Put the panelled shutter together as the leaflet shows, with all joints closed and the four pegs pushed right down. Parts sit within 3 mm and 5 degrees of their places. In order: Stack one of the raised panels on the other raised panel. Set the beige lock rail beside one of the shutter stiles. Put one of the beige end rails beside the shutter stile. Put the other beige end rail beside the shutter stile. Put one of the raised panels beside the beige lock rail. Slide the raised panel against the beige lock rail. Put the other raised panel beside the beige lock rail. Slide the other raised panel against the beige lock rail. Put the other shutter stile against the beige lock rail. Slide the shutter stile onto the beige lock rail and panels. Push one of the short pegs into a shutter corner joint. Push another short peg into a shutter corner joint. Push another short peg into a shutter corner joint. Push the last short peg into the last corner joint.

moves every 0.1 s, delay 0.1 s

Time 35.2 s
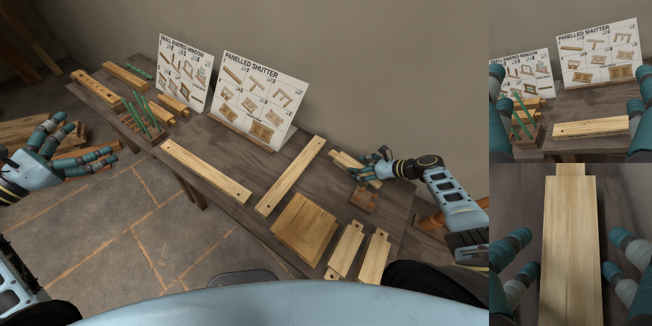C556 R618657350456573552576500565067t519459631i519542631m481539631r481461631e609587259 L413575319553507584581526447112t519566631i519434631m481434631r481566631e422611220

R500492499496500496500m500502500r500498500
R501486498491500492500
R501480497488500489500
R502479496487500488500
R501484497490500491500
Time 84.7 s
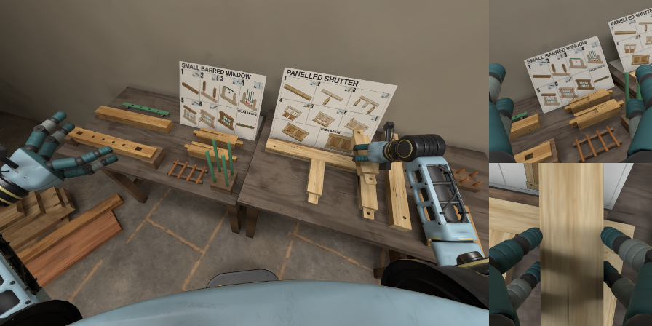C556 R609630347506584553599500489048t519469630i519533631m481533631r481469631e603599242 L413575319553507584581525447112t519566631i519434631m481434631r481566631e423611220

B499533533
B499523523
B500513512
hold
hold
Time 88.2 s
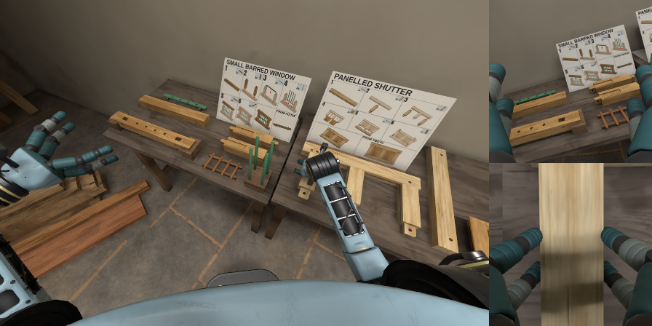C556 R563648340521587544590500457048t519469630i519533631m481533631r481469631e573613242 L413574319553507584581525447112t519566631i519434631m481434631r481566631e422611220

R491529501
R499522505
R505514510
R508506515
R509502517
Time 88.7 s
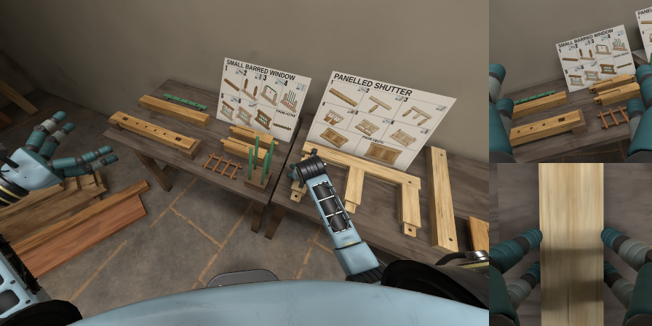C556 R560658342520589542590500457048t519469630i519533631m481533631r481469631e569613245 L413574319553507584581526447112t519566631i519434631m481434631r481566631e422611220

R509500518
R509499517
R506499511
hold
R501499501
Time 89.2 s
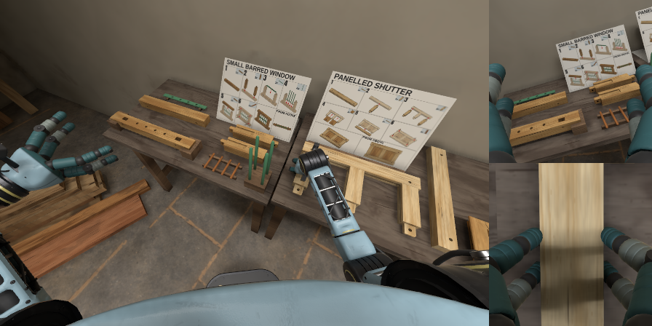C556 R563659349520589541590500457048t519469630i519533631m481533631r481469631e569613251 L413574319553507584581526447112t519566631i519434631m481434631r481566631e422611220

hold
hold
hold
hold
R501499500
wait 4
R501499500
R502499502
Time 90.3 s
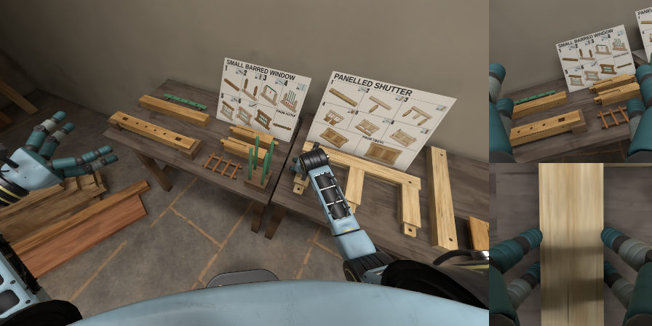C556 R563659349520589542590500457048t519469630i519533631m481533631r481469631e569613251 L413574319553507584581526447112t519566631i519434631m481434631r481566631e422611220

R503499504e504498505
R503499505
R503499505
R503499505
R503499505
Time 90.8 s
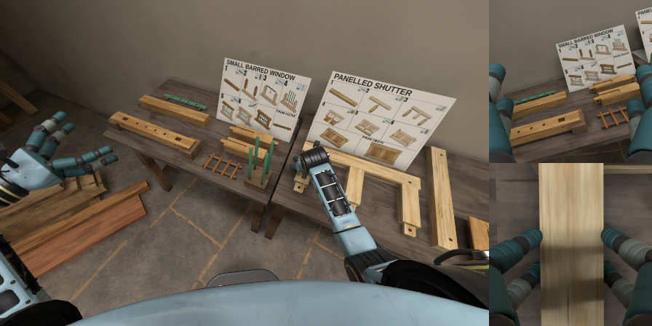C556 R564659351520589541590500457048t519469630i519533631m481533631r481469631e570612253 L413574319553507584581526447112t519566631i519434631m481434631r481566631e422611220

R504499507
R505499509
R501500500
hold
hold
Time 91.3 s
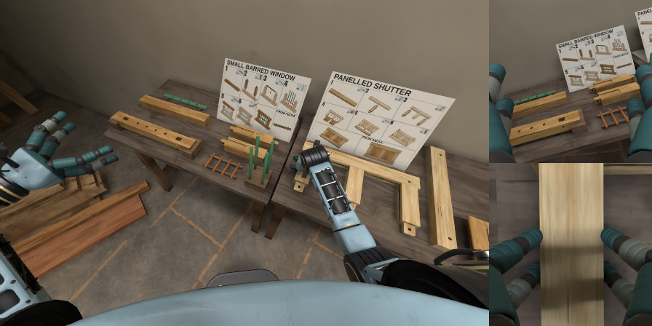C556 R565659352520589542590500457048t519469630i519533631m481533631r481469631e570612255 L413574319553507584581526447112t519566631i519434631m481434631r481566631e422611221

hold
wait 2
R501500500t500515496i500475493m500475493r500524493
R501500499t500503500i500496500m500496500r500504500
Rt500498500i500502500m500502500r500498500
R501499499t500496500i500504500m500504500r500496500
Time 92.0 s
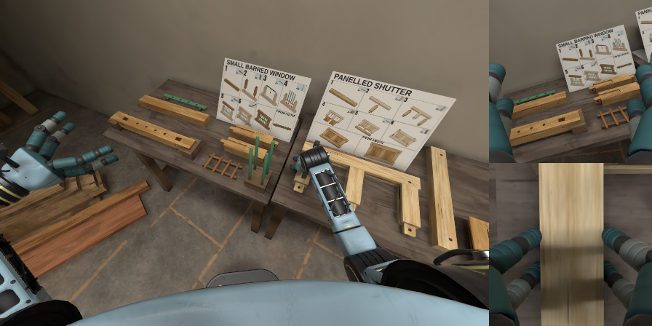C556 R564659351520589542590500457050t519468630i519535631m481535631r481468631e570612254 L413575319553507584581525447112t519566631i519434631m481434631r481566631e422611220

R501493499t500492500i500507500m500507500r500492500
R501484499t500491500i500508500m500508500r500491500
R501468499t500494500i500504500m500504500r500493500
R503455498500499500500t500495500i500504500m500504500r500494500
R511448495498496500500t500485500i500514500m500514500r500485500e513496506
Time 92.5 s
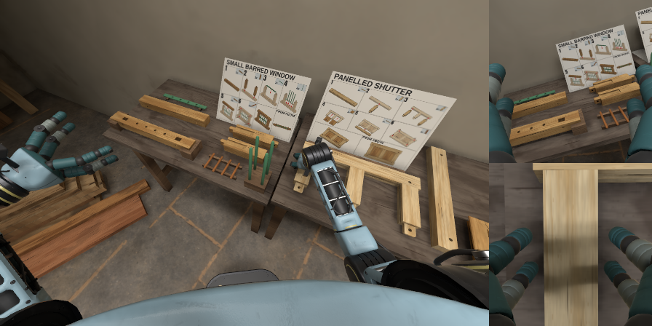C556 R564652351520589542590500457067t519458630i519542631m481542631r481459631e570612253 L413574319553507584581526447112t519566631i519434631m481434631r481566631e422611220

R522448491497492500500t500476500i500525499m500526499r500474499
R534455487495488499500t500472496i500528496m500529496r500472496
R541463485494486499500i500520495m500520495
R537472486495488499500
R528481490496491499500
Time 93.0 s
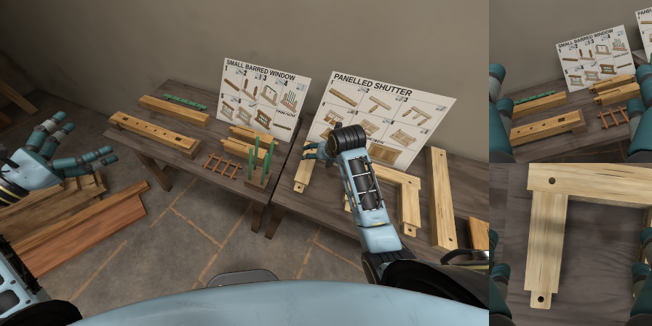C556 R575633347515590540595498470112t519428628i519570628m481571628r481429628e578610254 L413575319553507584581526447112t519566631i519434631m481434631r481566631e422611220

R516489494i500502499r500498499
hold
hold
hold
hold
B500498497
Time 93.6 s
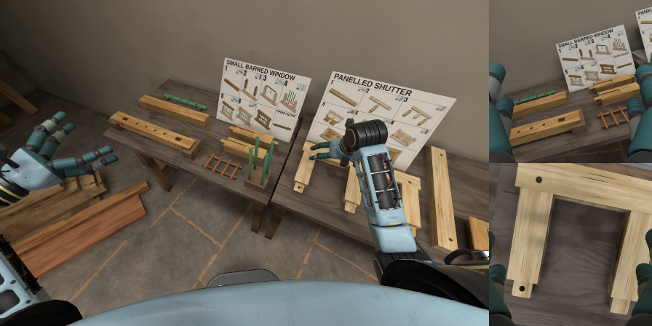C556 R581630345513591538597496476112t519426627i519573627m481573627r481427627e583608254 L413575319553507584581526447112t519566631i519434631m481434631r481566631e422611220

B502493487
B504485473
B505478459
B505471447
B506466438
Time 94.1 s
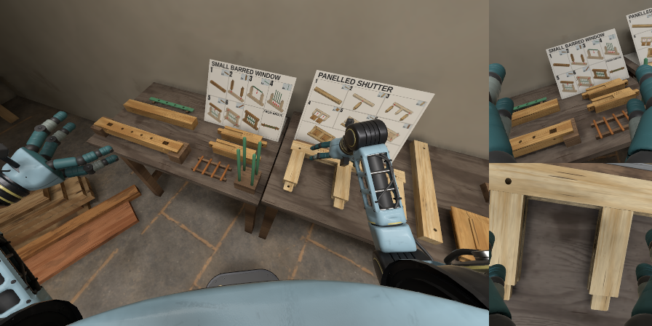C556 R581629345513591538597496476112t519426627i519573627m481573627r481427627e585608254 L414575319553507584581525447112t519566631i519434631m481434631r481566631e424611220

B507462432
B508461428
B507461428
B507462431
B507465437
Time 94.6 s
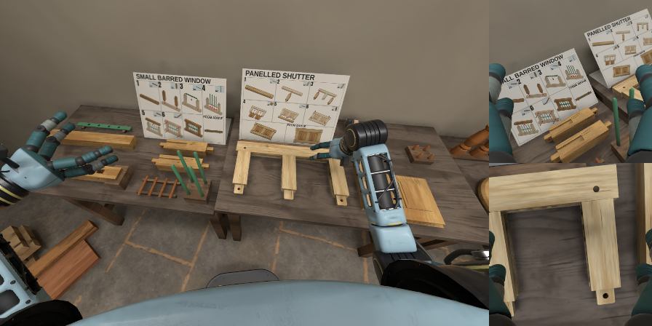C556 R580630345513592538597496476112t519426627i519573627m481573627r481427627e586608252 L413575319553507584581526447112t519566631i519434631m481434631r481566631e424611223

B506470445
B504476456
B503483469
B502491484
hold
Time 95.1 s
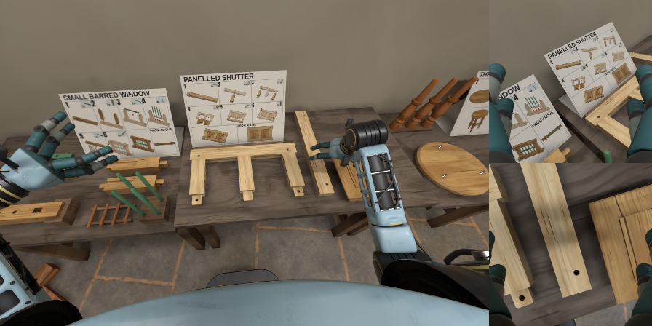C556 R580630344513592538597497476112t519426627i519573627m481573627r481427627e582608253 L413574319553508584581526447112t519566631i519434631m481434631r481566631e421611220

R497498499500500500500
hold
hold
hold
R508501497499498500500
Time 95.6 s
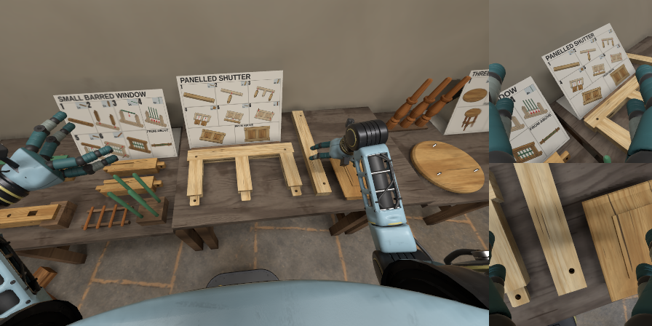C556 R581629345513592538597497476112t519426627i519573627m481573627r481427627e583608254 L413575319553507584581525447112t519566631i519434631m481434631r481566631e422611220

R515502494498495499500
R530505488497490498500
R543508483496486498500
R552510481495483498500
R553510480494482497500
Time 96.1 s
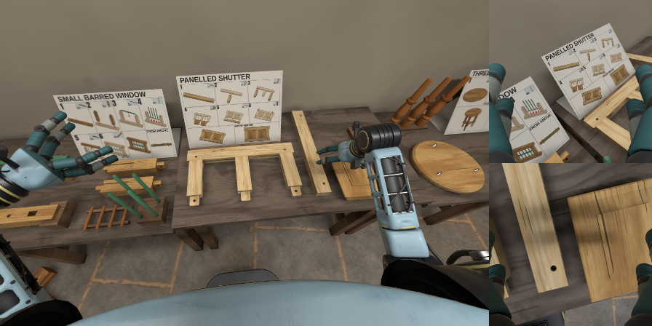C556 R589631341510593536599495486112t519426627i519573627m481573627r481427627e588607250 L413575319553507584581525447112t519566631i519434631m481434631r481566631e422611220

R544507484495485497500
R531505488496490498500
R518502493498495499500
hold
hold
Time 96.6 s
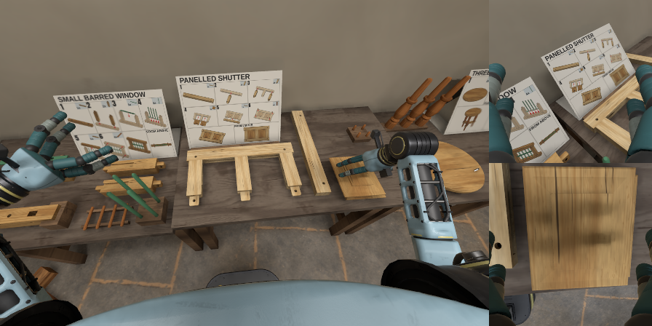C556 R605635335506595532600492506112t519426627i519573627m481573627r481427627e596603245 L413574319553507584581526447112t519566631i519434631m481434631r481566631e422611220

hold
hold
R500502499498500499500
R499505500495500499500
R499511502490501498500
R498515503486501498500
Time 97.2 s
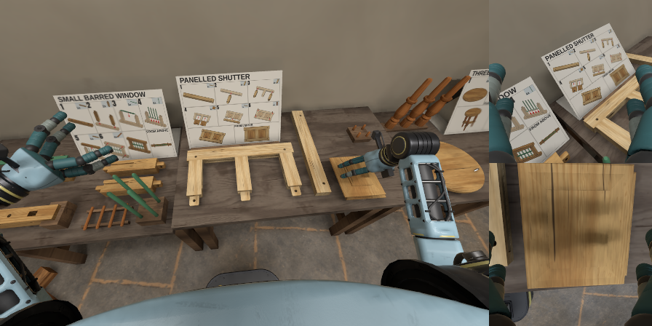C556 R606635335507595529599491506112t519426627i519573627m481573627r481427627e596603245 L413574319553507584581526447112t519566631i519434631m481434631r481566631e422611220

R498520503482502497500
R499522503481502497500
R499524502484502497500
R499525501489501498500
R499524500
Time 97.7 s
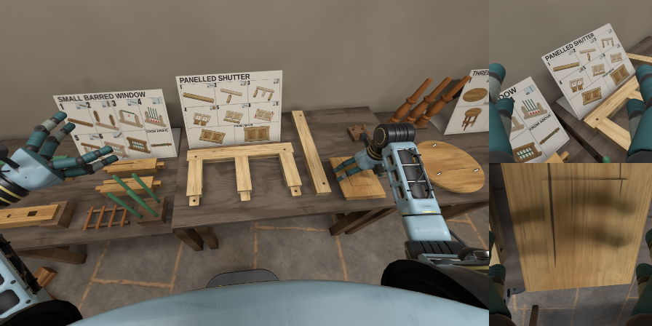C556 R605644336510599506599489506112t519426627i519573627m481573627r481427627e596600257 L413574319553507584581526447112t519566631i519434631m481434631r481566631e422611220

R500520499498500499500
R500513499
hold
hold
Rt500507504i500494503m500495503r500506503
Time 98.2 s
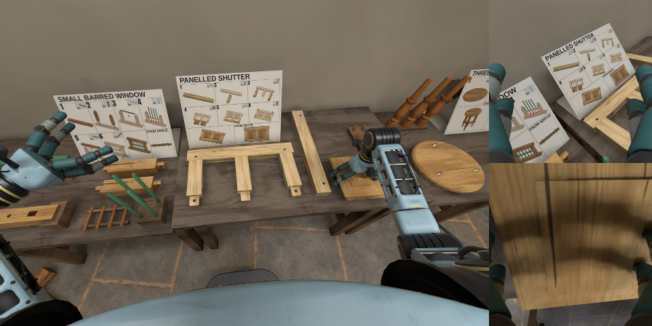C556 R605652336512599500599488506112t519426627i519573627m481573627r481427627e594601260 L413574319553507584581526447112t519566631i519434631m481434631r481566631e422611220

R500500499t500513504i500488504m500489504r500512504
Rt500513504
Rt500507501i500489504m500489504r500509502
Rt500496499i500492503m500492503r500503501
Ri500490503
